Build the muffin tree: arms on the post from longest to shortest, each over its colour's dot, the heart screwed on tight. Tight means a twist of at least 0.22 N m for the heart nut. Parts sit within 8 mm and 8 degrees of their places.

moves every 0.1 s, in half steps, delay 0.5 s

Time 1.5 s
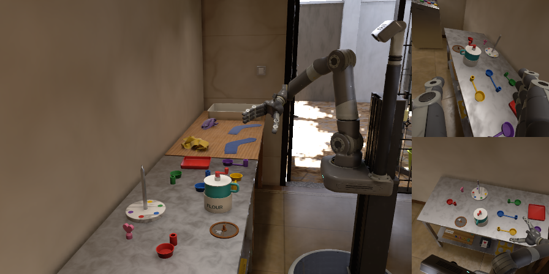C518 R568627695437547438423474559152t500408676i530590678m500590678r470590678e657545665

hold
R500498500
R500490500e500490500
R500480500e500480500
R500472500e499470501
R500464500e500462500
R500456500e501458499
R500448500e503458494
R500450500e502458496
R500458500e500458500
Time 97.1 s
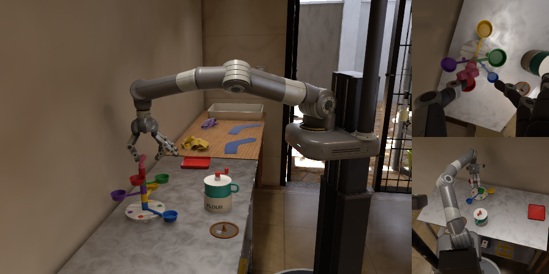C518 R434634599500600501598500521059t500459675i530625657m500541678r470622659e527548566

R544498507501466501500t500502500e520474463
R538500485501464501500t500503500e521482457
R520500466500464500500t500504499e516492464
R500500455500464500500e508500476
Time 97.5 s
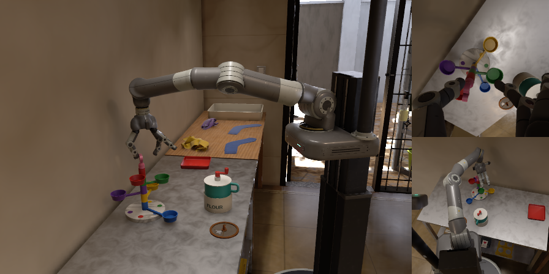C518 R432635612500600500588500548064t500454676i530625657m500541678r470622659e522550576

R475502455501464499500t500501500e497510497
R455502462501466499500t500499500e482524519
R441502483500466500500
R437502508500468500500t500497500
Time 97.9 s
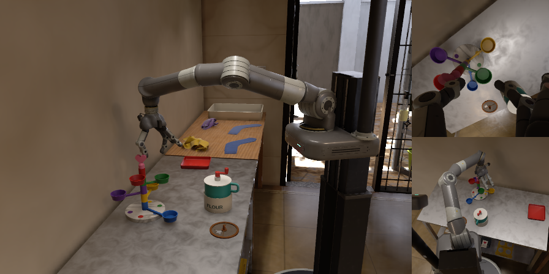C518 R441634614499600500572500569062t500456676i530625657m500541678r470622659e526545570

R443502530500468500500
R457500544499468501500
R477500555499470501500t500499500
R493500558499472501500
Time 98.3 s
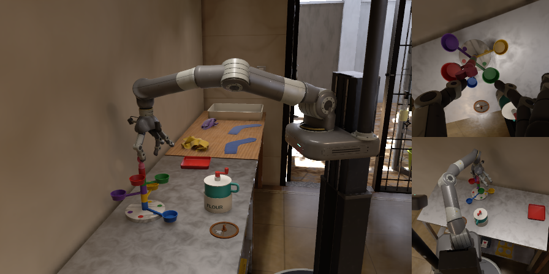C518 R434634605500600501550499586059t500459676i530625657m500541678r470622659e526547569

R497500556499472501500
R503498548500472500500t500502500
R524498535500472500500
R544498516500472500500
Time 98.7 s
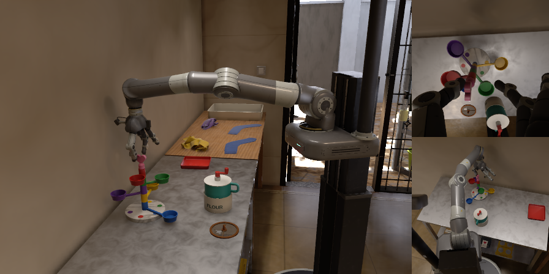C518 R423635612500600501527499596063t500455676i530625657m500541678r470622659e519556584

R556498490500474500500
R551498470501476501500
R538500452503476500500
R520500439501476499500
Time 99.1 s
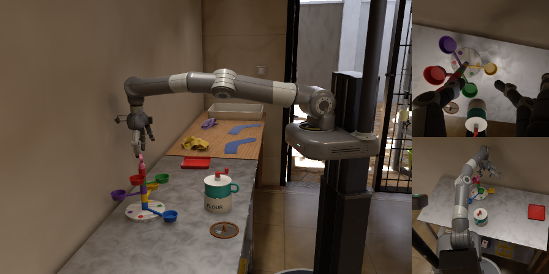C518 R424635624500600500505500600063t500455676i530625657m500541678r470622659e517559593

R497500430500476497500
R475500434500478497500
R456502448500480500500
R451500463500484500500
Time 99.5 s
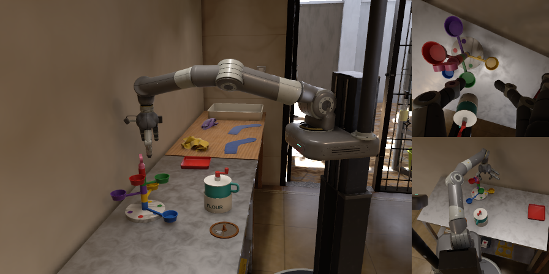C518 R435634620499600500485500599063t500456676i530625657m500541678r470622659e522548580

R471500483500490500500
hold
hold
hold
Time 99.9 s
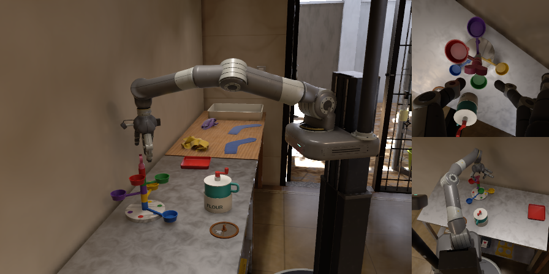C518 R432635606500600500467500595063t500456676i530625657m500541678r470622659e524547573

hold
hold
R499500499
hold
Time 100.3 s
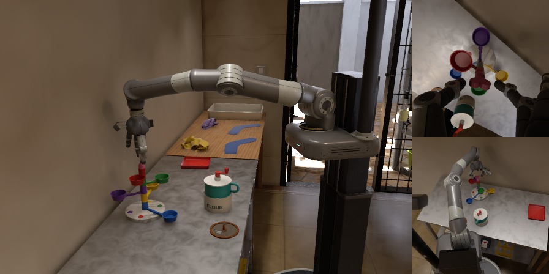C518 R427635603500600501462499592063t500456676i530625657m500541678r470622659e522552577

R497502500
hold
hold
R503496500500506500500t500502500m500499500r500502498
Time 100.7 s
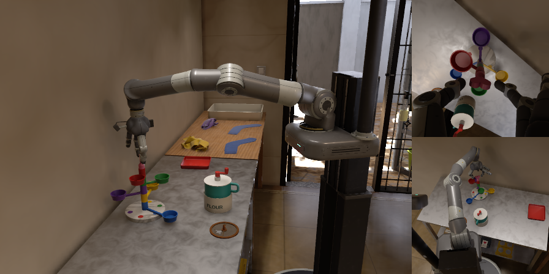C518 R427635602500600501462499592063t500456676i530625657m500541678r470622659e522552576

R504496502500512500500t500510500m500490500
Rt500512500m500488500
R501500501500506500500t500512500m500488500
R501506501500516500500t500503499m500496499
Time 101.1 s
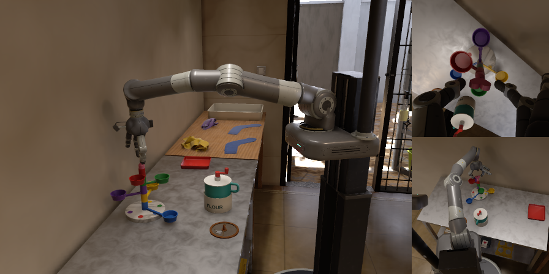C518 R427635602500600501462499592062t500456676i530625657m500541678r470622659e522553577

R500510500500532500500t500508498i500495504m500487496r500501499
R500510500500560500500t500516495i500493506m500474491r500497502
R500506500499584499500t500521493i500493506m500468488r500493505
R500506500500594500500i500492506r500492506
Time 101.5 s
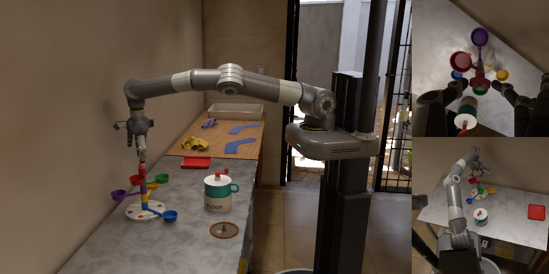C518 R427634602500600501467499594046t500463676i530625657m500533678r470621660e522552576

R500506500500594500500t500522493i500492506m500468488r500495504
R500504500500594500500i500492506r500498501
R500504503500596500500t500521494i500492505
R500504503500596500500i500492505
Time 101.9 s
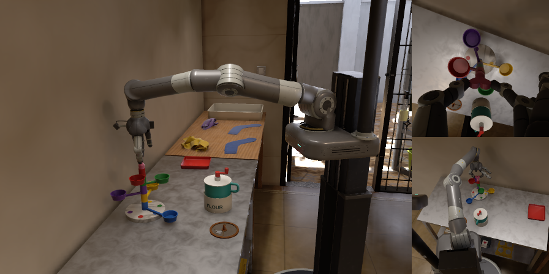C518 R427635602500600500501500600042t500466675i530620661m500531677r470618663e522553576

R500504503500594500500i500492505r500502498
R500504503500594500500i500492505
R500504503500596500500
R500504503500596500500
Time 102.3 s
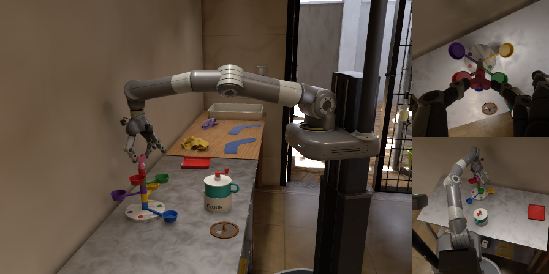C518 R427635602500600500567500574041t500466675i530611668m500531677r470607671e522553576

R500504503499592499500
R500504503499572499500
R501504504500548500500
R503504503501540499500
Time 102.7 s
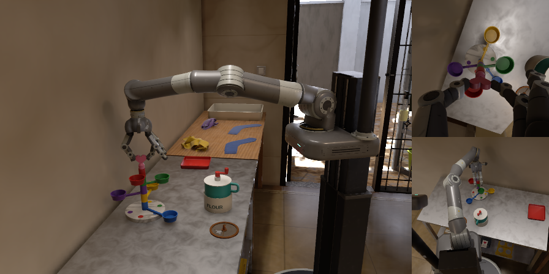C518 R427635602499600500599501511041t500466675i530602673m500531677r470602674e522553575

R503504503501538499500
R501504504500538500500
R503504503499538499500
R503504503499538499500
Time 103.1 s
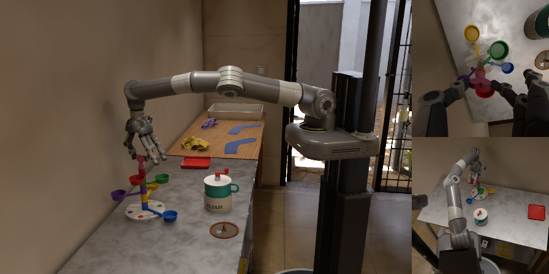C518 R427635602499600500588500453041t500466675i530599675m500531677r470602674e522554575

R501504501500538500500
R501504501500540500500
R501504501499540499500
R501504501499538499500
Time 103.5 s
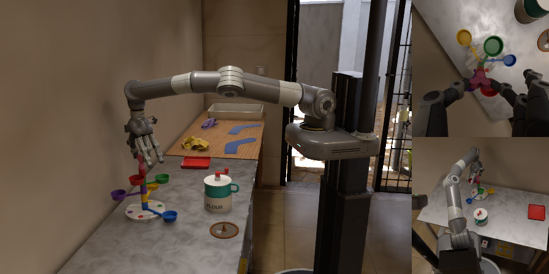C518 R427635602499600500571501430041t500466675i530599675m500531677r470602674e522554575

R501504501500538500500
R501504501500540500500
R501504501500540500500
R501504501499540499500
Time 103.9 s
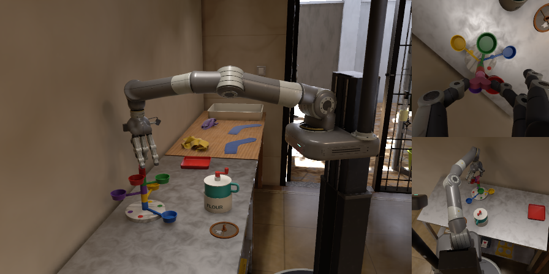C518 R427635602499600500548500412041t500466675i530599675m500531677r470602674e522554575

R501504501499536499500
R501504501500524500500
hold
hold
